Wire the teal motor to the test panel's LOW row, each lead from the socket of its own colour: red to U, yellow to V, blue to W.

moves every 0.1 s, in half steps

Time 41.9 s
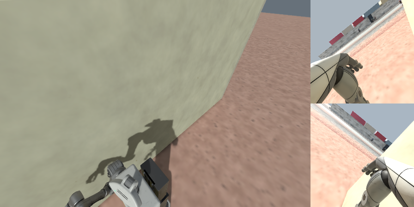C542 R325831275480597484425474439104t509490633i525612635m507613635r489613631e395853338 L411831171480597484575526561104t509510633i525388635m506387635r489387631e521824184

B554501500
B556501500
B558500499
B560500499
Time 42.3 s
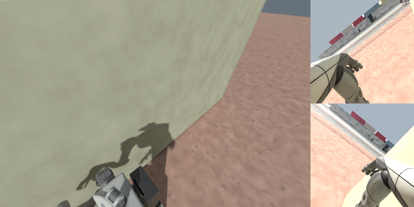C542 R308831260480597484425474439104t509490633i525612635m507613635r489613631e378853323 L394831156480597484575526561104t509510633i525388635m506387635r489387631e503824169

B561500500
B563501500
B564501500
B566501500
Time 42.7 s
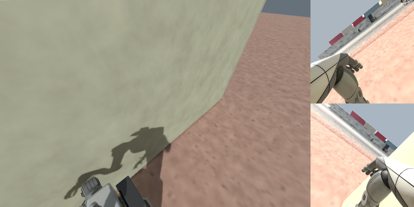C542 R288830243480597484425474439104t509490633i525612635m507613635r489613631e358853306 L374830139480597484575526561104t509510633i525388635m506387635r489387631e483824152

B567501500
B569501500
B569501500
B570500500
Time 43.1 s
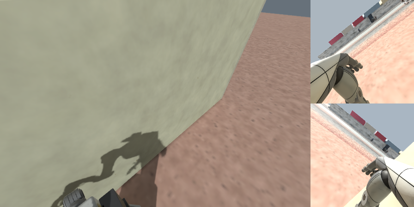C542 R267831225480597484425474439104t509490633i525612635m507613635r489613631e337853288 L352831121480597484575526561104t509510633i525388635m506387635r489387631e462824134

B571500500
B572501500
B571501500
B572501500
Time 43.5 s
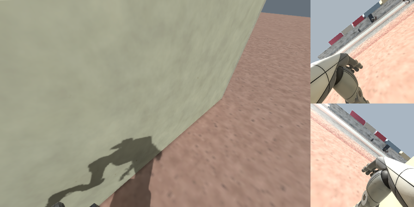C542 R244831206480597484425474439104t509490633i525612635m507613635r489613631e314853269 L330831102480597484575526561104t509510633i525388635m506387635r489387631e439824115

B572501500
B572501500
B572500499
B571500500
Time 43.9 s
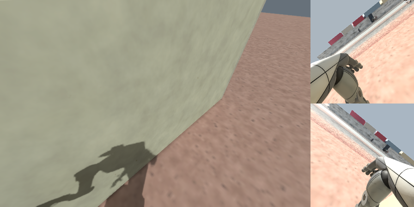C542 R221831187480597484425474439104t509490633i525612635m507613635r489613631e291853250 L307831083480597484575526561104t509510633i525388635m506387635r489387631e416824096

B571501500
B570501500
B569501499
B568500500
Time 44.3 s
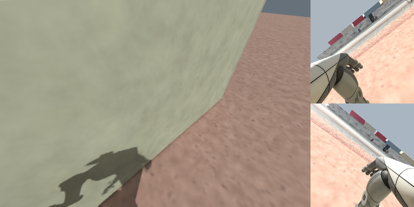C542 R202830171480597484425474439104t509490633i525612635m507613635r489613631e269853231 L287831066480597484575526561104t509510633i525388635m506387635r489387631e394824077

B567501500
B566501500
B565501500
B564500500
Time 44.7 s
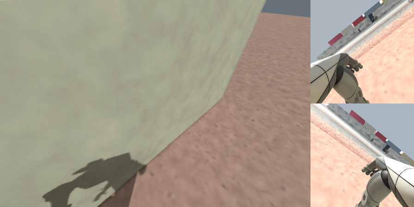C542 R178830151480597484425474439104t509490633i525612635m507613635r489613631e248853214 L264831046480597484575526561104t509510633i525388635m506387635r489387631e373824060

B562500500
B560501500
B558501500
B556501500
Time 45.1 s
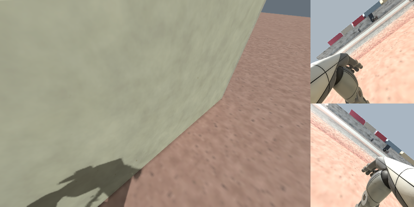C542 R159831135480597484425474439104t509490633i525612635m507613635r489613631e229853197 L244831030480597484575526561104t509510633i525388635m506387635r489387631e354824043

B554500500
B552500500
B550500500
B548501500
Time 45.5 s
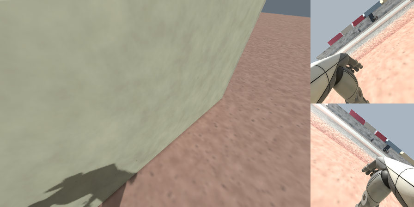C542 R142831121480597484425474439104t509490633i525612635m507613635r489613631e212853184 L228831017480597484575526561104t509510633i525388635m506387635r489387631e337824030

B545501500
B542500500
B540500500
B537500500
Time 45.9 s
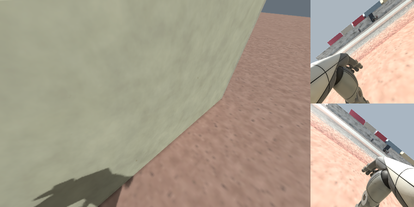C542 R128830109480597484425474439104t509490633i525612635m507613635r489613631e199853172 L214831005480597484575526561104t509510633i525388635m506387635r489387631e323824018

B534501499
B531500500
B528500500
B525500500
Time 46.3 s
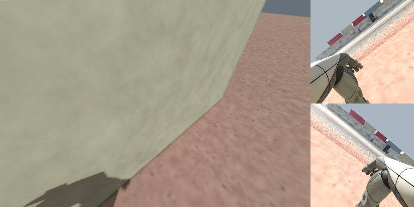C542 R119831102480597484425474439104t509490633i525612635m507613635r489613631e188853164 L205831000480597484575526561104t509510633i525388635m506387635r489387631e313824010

B522501500
B519500500
B516500500
B513500500
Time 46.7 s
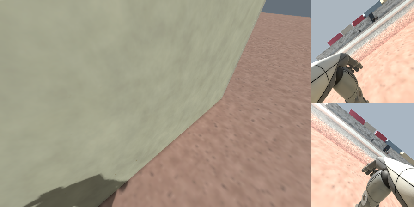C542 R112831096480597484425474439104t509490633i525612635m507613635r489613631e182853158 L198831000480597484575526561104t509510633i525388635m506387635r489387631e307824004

B509500500
B506500500
hold
B502500499
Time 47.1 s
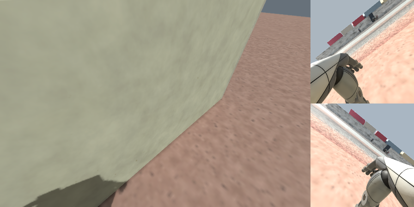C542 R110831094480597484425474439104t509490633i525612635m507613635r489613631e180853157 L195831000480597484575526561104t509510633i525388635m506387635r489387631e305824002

B503500497
B506500494
B509500491
B512500488
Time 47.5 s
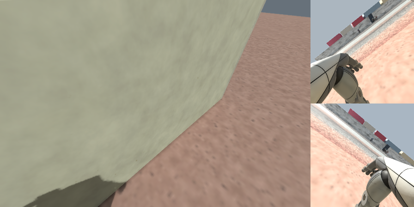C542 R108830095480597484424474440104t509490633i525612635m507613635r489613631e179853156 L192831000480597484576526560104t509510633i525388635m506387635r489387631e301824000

B515500485
B518500483
B521500480
B523499477
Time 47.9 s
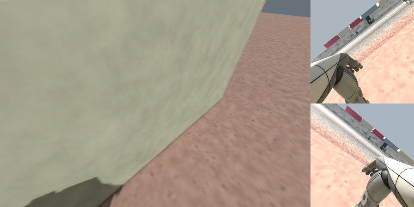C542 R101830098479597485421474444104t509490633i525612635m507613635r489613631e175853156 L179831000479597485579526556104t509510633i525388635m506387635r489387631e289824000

B526499474
B529499471
B532499469
B534499466
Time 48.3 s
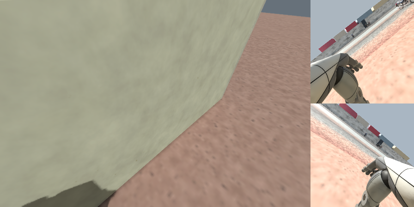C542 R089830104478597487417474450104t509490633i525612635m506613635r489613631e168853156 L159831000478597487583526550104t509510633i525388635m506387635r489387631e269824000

B536499464
B539499460
B542499458
B544498456
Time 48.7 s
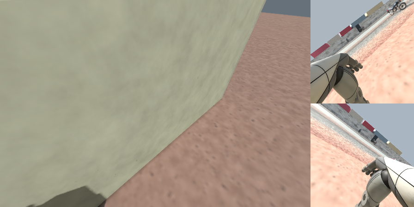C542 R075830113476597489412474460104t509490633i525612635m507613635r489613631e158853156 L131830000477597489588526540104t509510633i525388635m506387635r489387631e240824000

B546498455
B549498452
B551498449
B553497447
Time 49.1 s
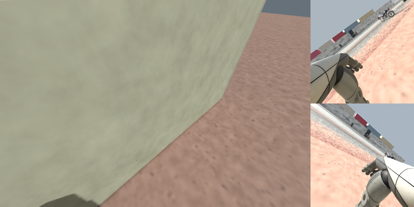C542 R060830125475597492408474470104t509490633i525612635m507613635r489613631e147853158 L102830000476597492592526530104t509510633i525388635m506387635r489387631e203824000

B555497446
B557497444
B558497442
B560497440
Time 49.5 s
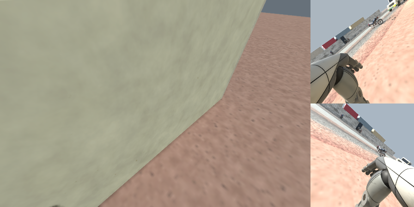C542 R041830146474597497404474487104t509490633i525612635m507613635r489613631e134853163 L059831012475597497596526513104t509510633i525388635m506387635r489387631e158824000

B561497439
B563496437
B564496436
B566496435
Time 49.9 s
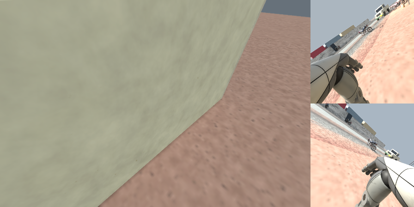C542 R026830170474597501403474505104t509490633i525612635m507613635r489613631e120853170 L020831036474597501597526495104t509510633i525388635m506387635r489387631e109824000

B567496434
B568496433
B569496431
B569496431
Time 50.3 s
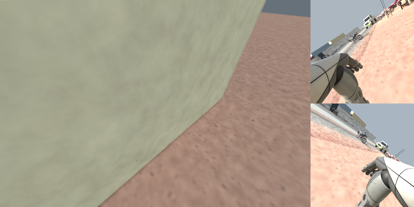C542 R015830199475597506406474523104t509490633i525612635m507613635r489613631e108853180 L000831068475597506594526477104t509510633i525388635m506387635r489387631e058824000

B570495430
B571495430
B572495429
B571496429
